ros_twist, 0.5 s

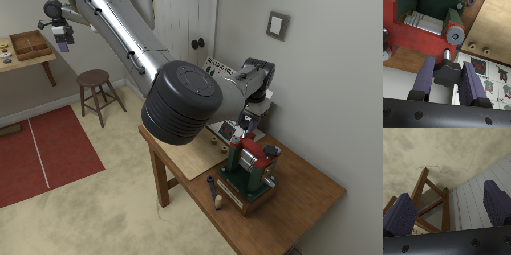R 392 -400 288, 0 0 -100, 0 -100 0, 94. L -348 315 297, 0 0 -100, 62 -79 0, 36. Base. Camera -116 827 767, -9 -73 -67, -99 11 0

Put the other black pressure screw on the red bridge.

right_twist: {linear: {x: 0.000, y: 0.000, z: 0.000}, angular: {x: 0.00, y: 0.00, z: 0.00}}
right_gripper: {position: 0.094}
left_twist: {linear: {x: 0.000, y: -0.001, z: -0.044}, angular: {x: 0.00, y: 0.00, z: 0.00}}
left_gripper: {position: 0.000}
cmd_vel: {linear: {x: 0.000, y: 0.000}, angular: {z: 0.000}}
